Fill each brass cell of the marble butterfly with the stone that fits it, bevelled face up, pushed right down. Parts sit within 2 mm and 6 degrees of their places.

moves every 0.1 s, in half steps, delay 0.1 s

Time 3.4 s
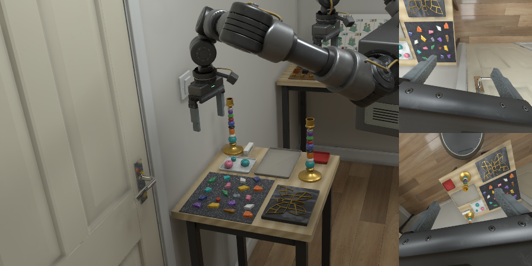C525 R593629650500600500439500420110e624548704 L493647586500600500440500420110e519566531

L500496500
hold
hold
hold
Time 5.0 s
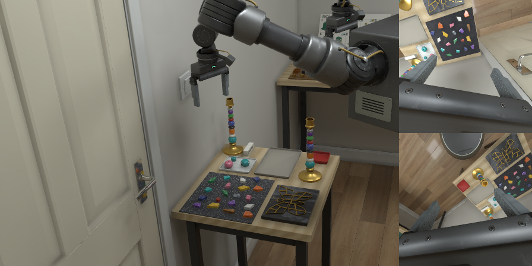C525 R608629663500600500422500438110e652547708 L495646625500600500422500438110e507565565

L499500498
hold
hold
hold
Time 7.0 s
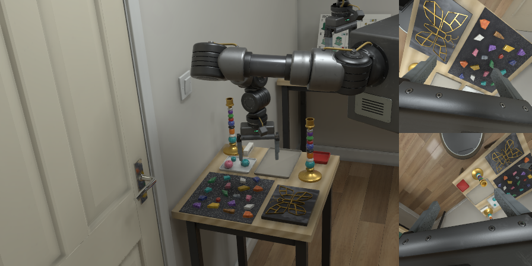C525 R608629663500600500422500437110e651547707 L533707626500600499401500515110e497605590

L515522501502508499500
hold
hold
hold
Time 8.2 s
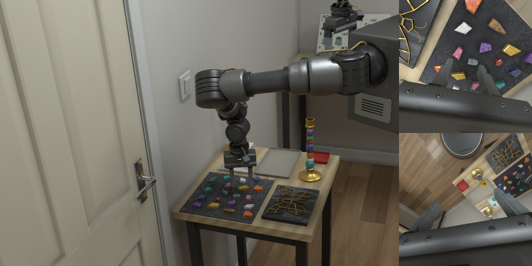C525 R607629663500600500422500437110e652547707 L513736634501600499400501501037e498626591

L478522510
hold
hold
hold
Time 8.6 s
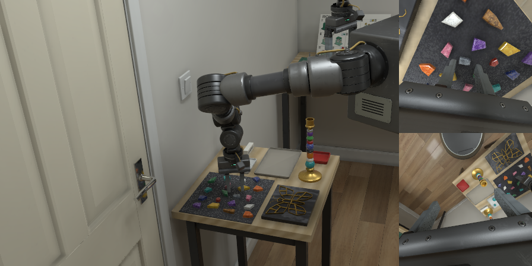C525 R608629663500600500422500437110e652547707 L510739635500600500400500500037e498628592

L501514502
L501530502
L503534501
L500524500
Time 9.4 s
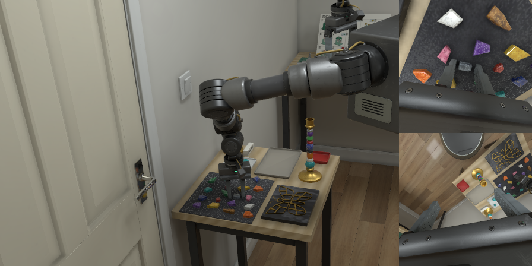C525 R608629663500600500422500437110e652547707 L510745635500600500400500499037e499633593

L500500500502500499481
hold
L500500500500500500500
hold
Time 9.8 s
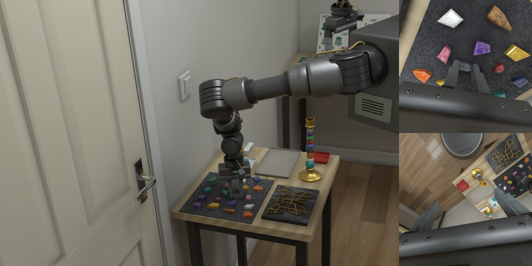C525 R608629663500600500422500437110e652547707 L510745635500600500400500499024e499633592

hold
hold
L500482500
L504466499e494472496
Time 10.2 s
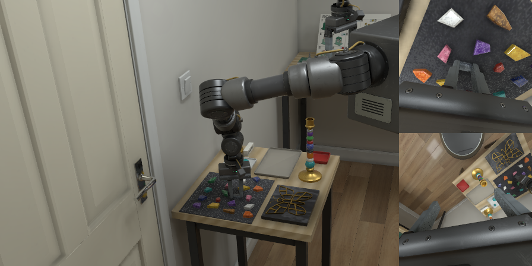C525 R608629663500600500422500437110e652548707 L510744635500600500400500500024e499632592

L516460492500504500500
L539464484500510500500
L567472472500518500500
L593484463500526500500
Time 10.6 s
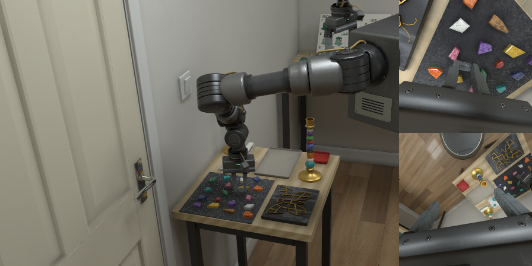C525 R608629663500600500422500437110e651547707 L518737632500600501400500507024e498627590

L608492458500530500500e505508513
L613498454497530499500
L609504455497530499500e514542523
L599510461499528498500
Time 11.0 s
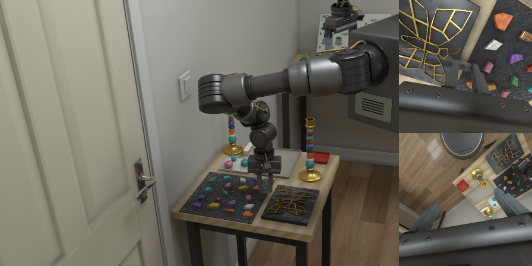C525 R608629663500600500422500437110e651547707 L544736622500600500405500531024e499632594

L576516469500520500500
L550518480500514500500
L526512489
hold
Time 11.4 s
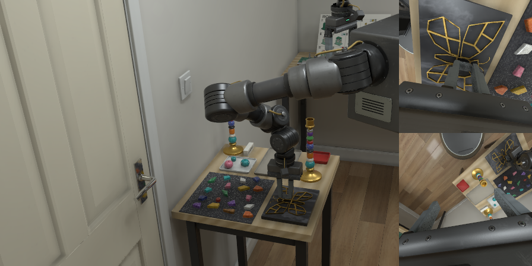C525 R608629663500600500422500437110e651547707 L553739618500600500408500539024e503639598

hold
hold
L500506500
L501510502
L501512502
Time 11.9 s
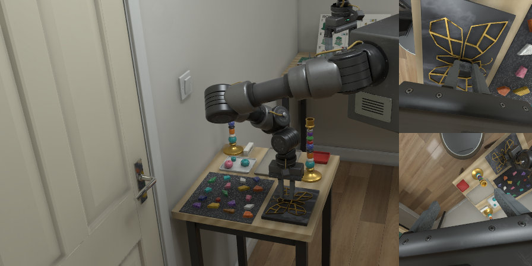C525 R608629663500600500422500437110e651547707 L553740618500600500408500539024e503640598

L498512501
L500512500
L500510500
L500506500
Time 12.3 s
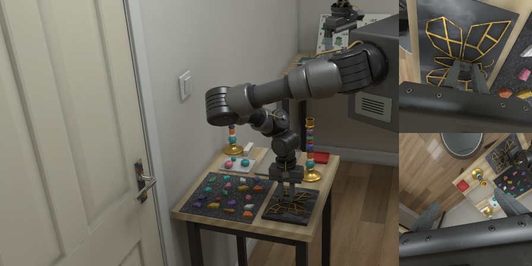C525 R608629663500600500422500437110e651547707 L553742618500600500408500539024e503642597

hold
hold
L500500500
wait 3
L500500500500500500514
hold
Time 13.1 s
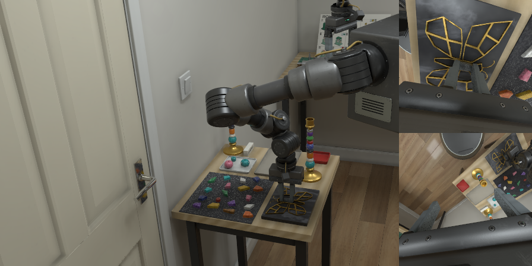C525 R608629663500600500422500437110e651547707 L553743618500600500408500539024e503642597

hold
hold
L500494500
L500484500
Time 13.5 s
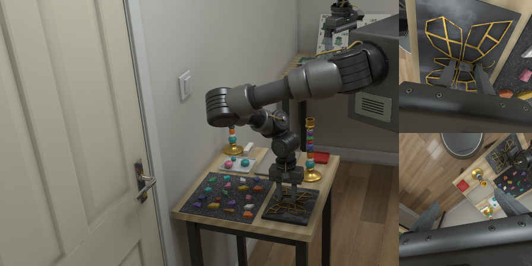C525 R608629663500600500422500437110e651547707 L553743618500600500408500539038e503641597

L496474506500498500500
L483474519500496500500
L466478535500492500500
L446486557500486500500
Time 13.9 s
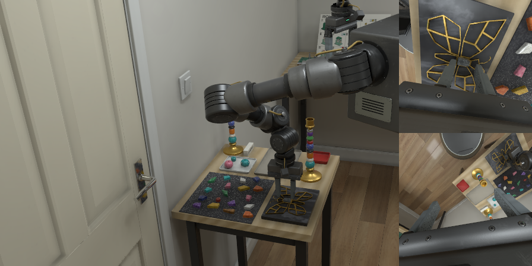C525 R608629663500600500422500437110e651547707 L551738621500600500407500537038e502636598

L428492574500482500500e497470510
L421498583500480500500e500474517
L418498588500478500500e504480524
L417498589500478500500e508488529
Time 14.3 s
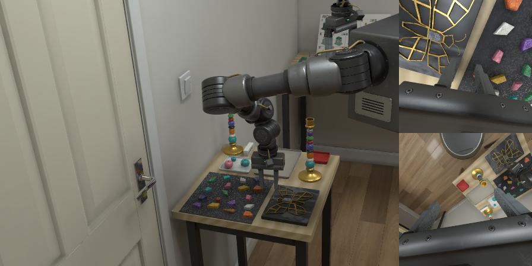C525 R608629663500600500422500437110e651547707 L533736639500600500402500522038e502631601

L413498590501478502500e513492538
L415500589501478502500e518498545
L417500589501478502500e524502551
L421504583500480500500e531508557
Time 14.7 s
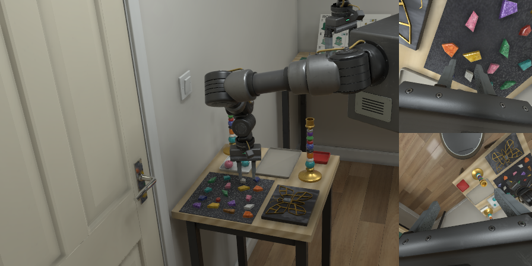C525 R608629663500600500422500437110e651547707 L517736656500600500400500508038e505630610

L433508568500482500500e533512552
L450510551501486502500e531516546
L469510532501492502500e524512527
hold
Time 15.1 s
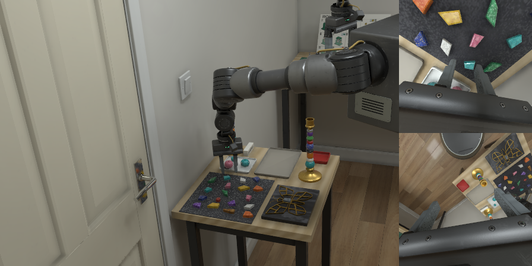C525 R608629663500600500422500437110e651547707 L504738670501600500400501496038e512633620

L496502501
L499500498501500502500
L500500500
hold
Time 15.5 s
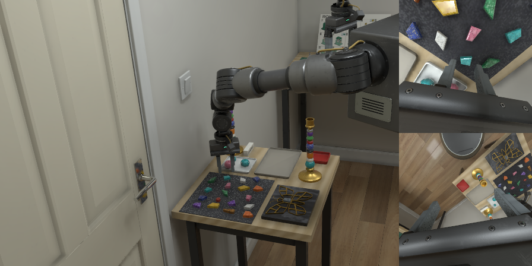C525 R608629663500600500422500437110e651547707 L503738670500600500400500496038e512634620

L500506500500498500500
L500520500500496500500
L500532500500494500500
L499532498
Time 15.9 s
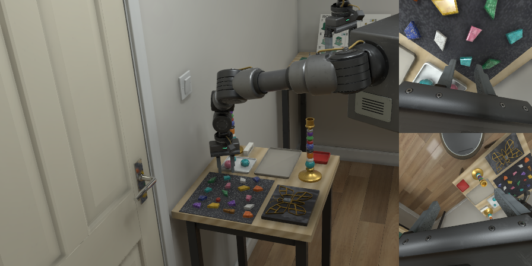C525 R608629663500600500422500437110e651547707 L503741670500600500400500494038e514637621

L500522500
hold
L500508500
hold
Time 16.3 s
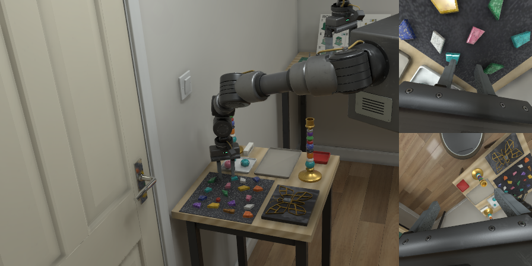C525 R608629662500600500422500437110e651547708 L503744670500600500400500492038e515638622

hold
L500496500
L500482500
L500470500
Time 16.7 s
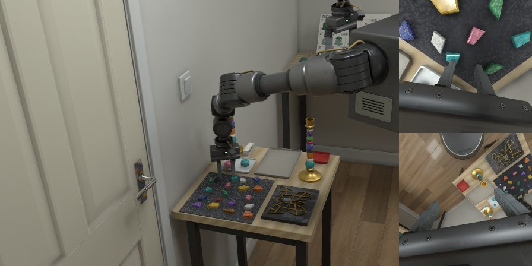C525 R607629663500600500422500437110e651547707 L503742670500600500400500492038e514637621

L502470499
L500480500
L500492500
hold
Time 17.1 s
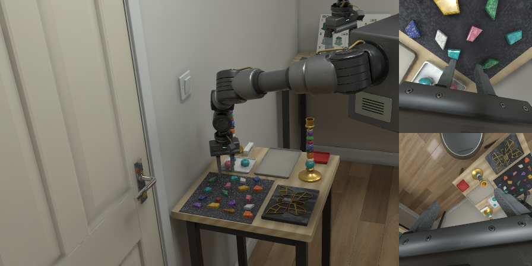C525 R608629663500600500422500438110e651547707 L503738670500600500400500492038e512634620

hold
L502494499500514500495
L506488498500530500500
L508488497500548500500e496474501
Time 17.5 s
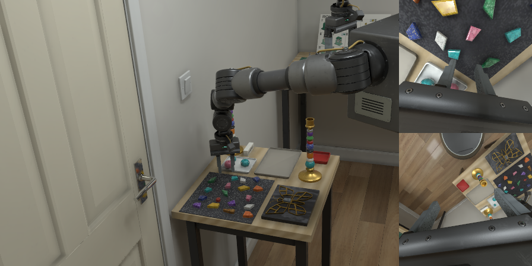C525 R607629663500600500422500437110e651547707 L504737670500600500400500503038e512633620

L510492499500566500500
L512496498500578500500
L514498497500584500500
L513500495500584500500
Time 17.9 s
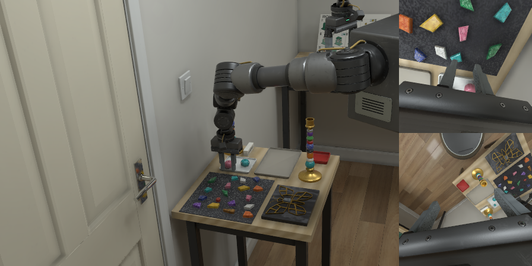C525 R608629663500600500422500437110e651547708 L506736669500600500416500555033e511628621

L511500496500584500500e499492504
L511504496500580500500e499502496
L511506496500572500500e499506498
L509510497500554500500e501506497
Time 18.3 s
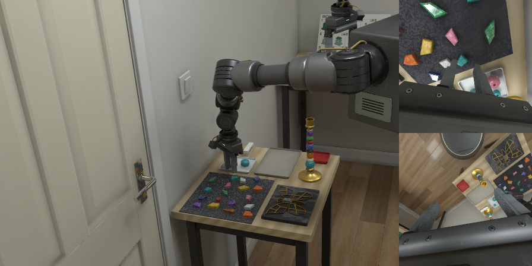C525 R608629663500600500422500437110e651547707 L509737669500600500461500592033e511627621

L506512498500538500500e501512497
L502508499500518500500e501510496
L500502500500506500500e500506500
hold
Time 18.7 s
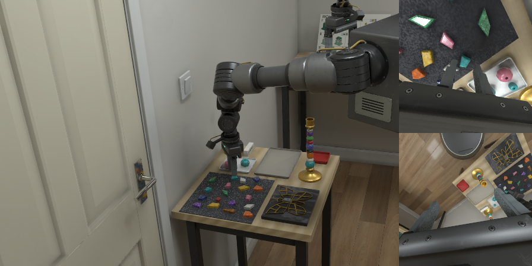C525 R608629663500600500422500437110e651547707 L509739668500600500478500598033e511629621

hold
L500514500
L500530500500498500500
L502534499
L500524500
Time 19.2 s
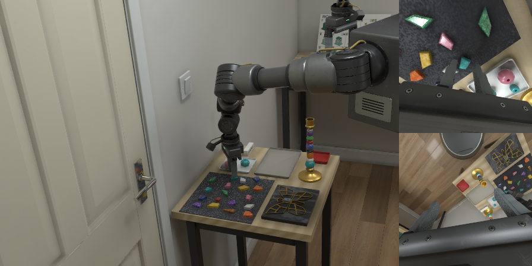C525 R608629663500600500422500437110e651547707 L509743668500600500477500597033e513633622

L500514500
hold
hold
hold
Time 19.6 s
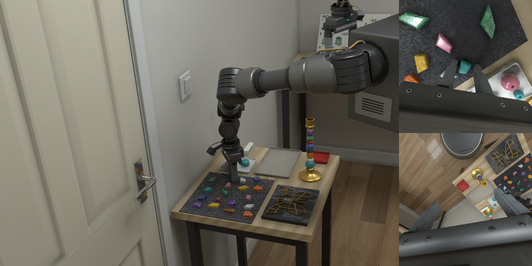C525 R608629663500600500422500437110e651547707 L509745668500600500477500597033e514634622

L500500500500500500480
hold
hold
hold
hold
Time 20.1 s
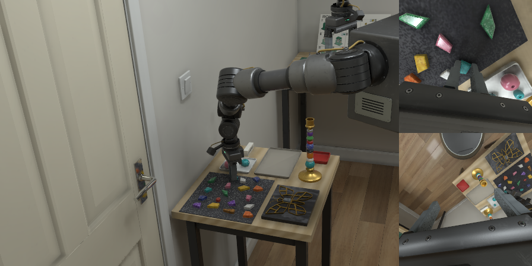C525 R608629663500600500422500437110e651547707 L509745668500600500477500597020e514634622

hold
L500484500
L502466499500502500500
L513458489500516500500
L531462474498534501500
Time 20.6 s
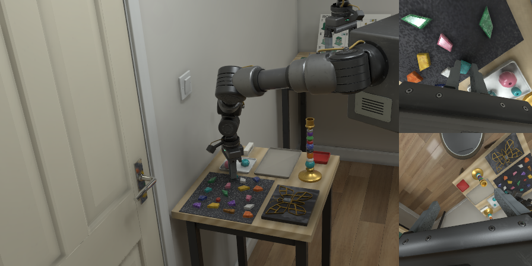C525 R607629663500600500422500437110e651547707 L510741668500600500479500598020e511630620

L552474456498558501500e477472470
L571484441500580500500e475496458
L582492433499594498500e478498461
L589498427499600498500e486504473
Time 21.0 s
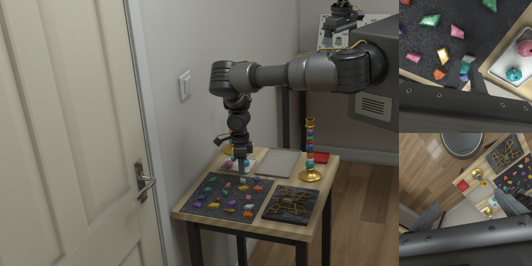C525 R608629663500600500422500438110e651547708 L522736658499600500527500596020e506626613

L591500426499602498500e490510478
L591500426500604500500
L584506430498596501500
L577510437497588499500e506532500
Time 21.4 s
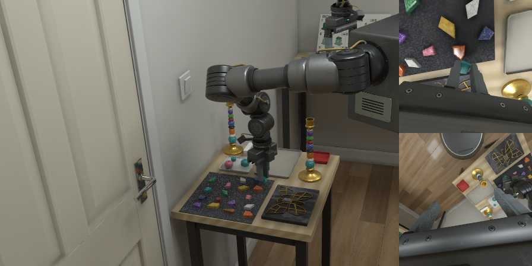C525 R608629663500600500422500437110e651547707 L543736641499600500590501544020e505628611

L558514454499566498500
L539518467499544498500
L517512483500522500500
L507504495
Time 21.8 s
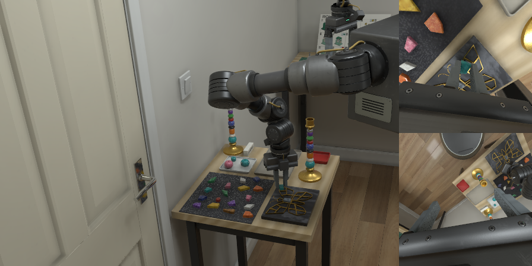C525 R608629663500600500422500437110e651547707 L552739633500600500599500510020e507634611

hold
hold
L500506500
L500514500
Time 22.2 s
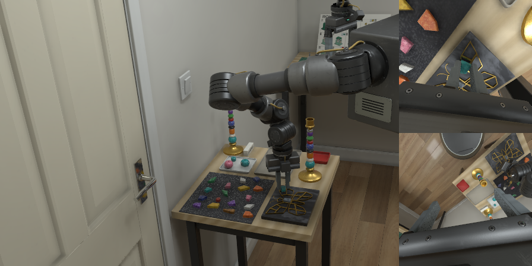C525 R608629663500600500422500437110e651547707 L552739633500600500600500509020e507634611

L500514500
L500512500
L501510502
L500510500
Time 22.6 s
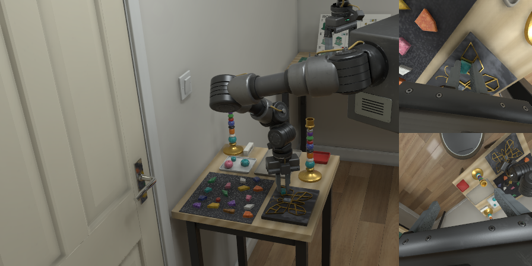C525 R608629663500600500422500437110e651547707 L552742633500600500600500509020e507637611

L500506500
hold
hold
hold
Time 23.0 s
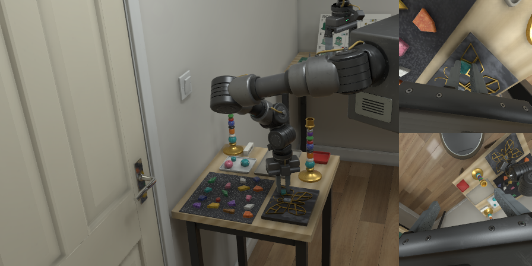C525 R608629663500600500422500437110e651547707 L552743633500600500600500509020e507637611

L500500500
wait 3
L500500500500500500515
hold
hold
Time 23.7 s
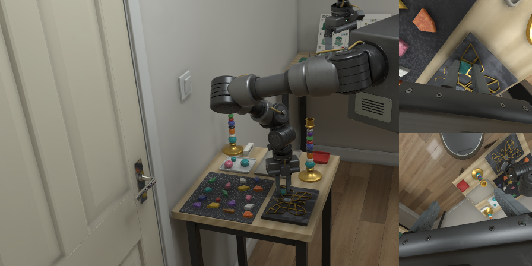C525 R608629663500600500422500437110e651547707 L552743633500600500600500509035e507637611

L500500500
L500496500
L500484500
L498474505500498500500
L489472517500494500500
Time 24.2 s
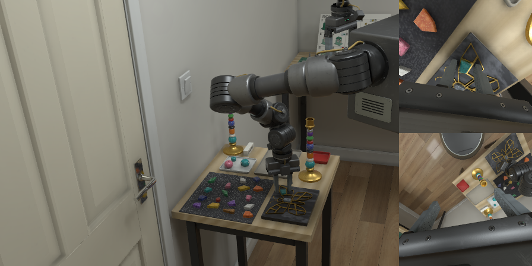C525 R608629663500600500422500437110e651547707 L552740633500600500600500509035e507635611

L479480531500488500500
L463486551500480500500
L452494568500474500500
L446496576500470500500
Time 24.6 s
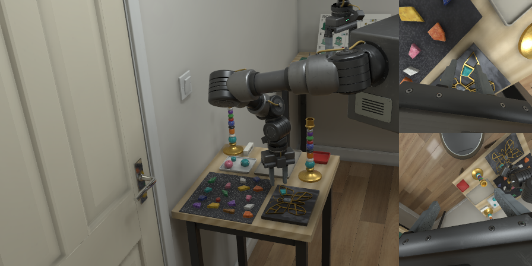C525 R608629663500600500422500437110e651547707 L545736644500600500597500523035e507631612

L446500576500470500500
L449502573500472500500e514492529
L456508562500476500500
L467510550501482502500
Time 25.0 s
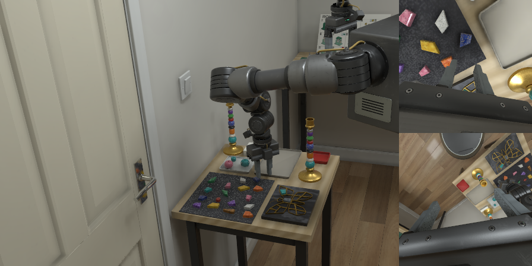C525 R608629663500600500422500437110e651547707 L535737658500600500591500541035e509630618

L480510528501488502500
hold
L498502501
hold
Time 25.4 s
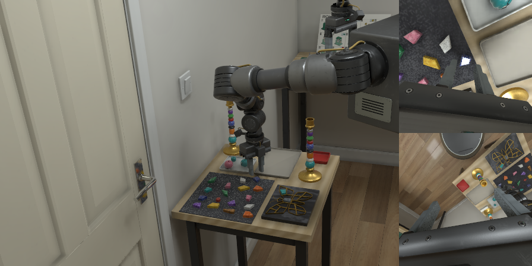C525 R608629663500600500422500437110e651547707 L531739663500600500588500548035e511631619

hold
L501514502
L501530502
L502532499
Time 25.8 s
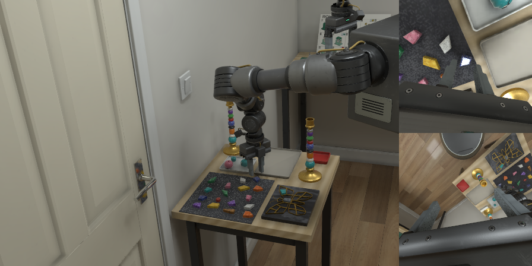C525 R608629663500600500422500437110e651547707 L531741663500600500588500548035e512634620

L500526500
L500514500
hold
hold
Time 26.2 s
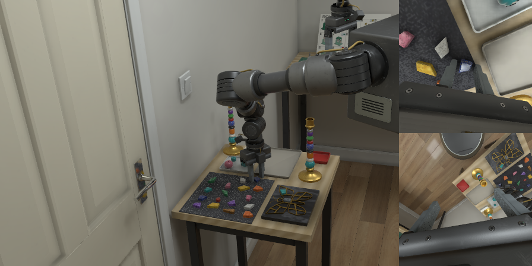C525 R608629663500600500422500437110e651547707 L532745663500600500588500548035e513636620

L500500500500500500480
hold
hold
hold
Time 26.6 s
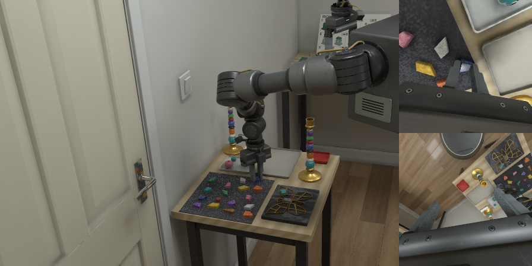C525 R608629663500600500422500437110e651547707 L531745663500600500588500548021e513636620

hold
hold
L500482500
L501466497500502500500
L502460480500510500500
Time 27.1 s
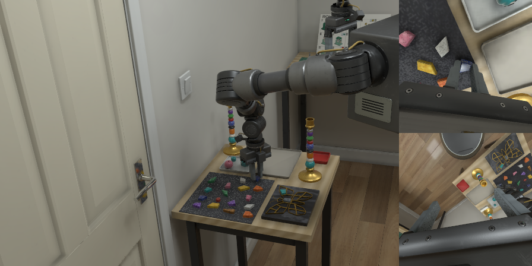C525 R608629663500600500422500437110e651547707 L531742663500600500588500547021e512634620

L505462460499520498500
L507472430499536498500
L511484403500552500500
L513494385500560500500
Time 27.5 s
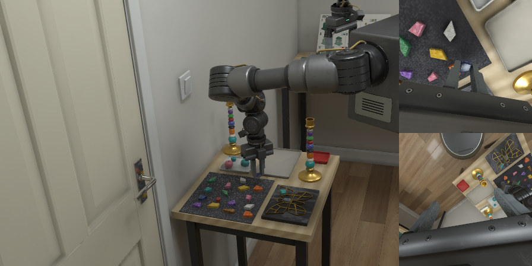C525 R608629663500600500422500437110e651547707 L533736649500600500597500523021e505628610

L515496378499562498500e466500415
L515498378499564498500e469508407
L515502378500564500500e474520395
L514506383500562500500e483524398
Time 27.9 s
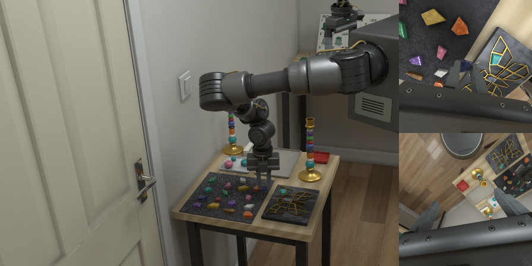C525 R608629663500600500422500437110e651547707 L536736623500600501597500477021e498630590

L512510394498556501500e488522407
L508516421498542501500e496522427
L507518449500526500500e501524442
L504512475499514498500e501514466
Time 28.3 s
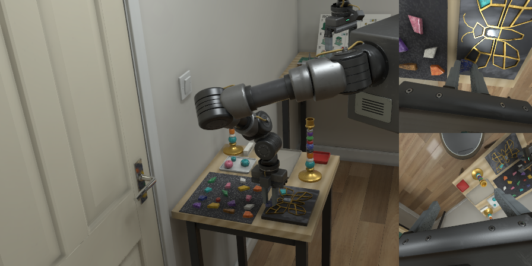C525 R608629662500600500422500437110e651547707 L538738606500600500585500447021e497635573

Le502506489
hold
hold
L502506499
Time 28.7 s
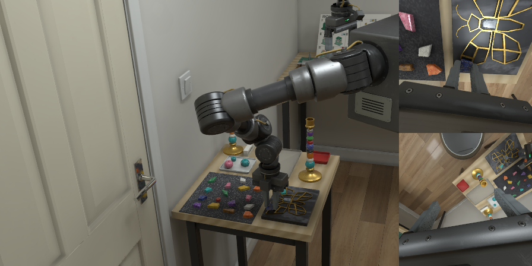C525 R608629663500600500422500438110e651547707 L538739605500600500584500445021e497635572

L502512499
L500512500
L500510500
L500510500
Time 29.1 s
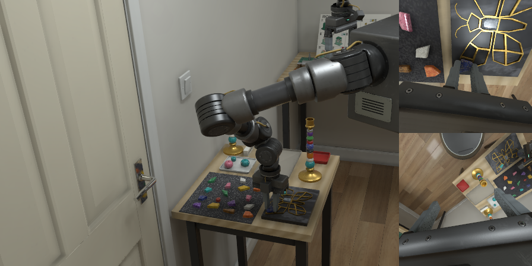C525 R608629663500600500422500437110e651547707 L538741605501600500584499445021e497637572

L500510500501500502500
L500506500
hold
hold
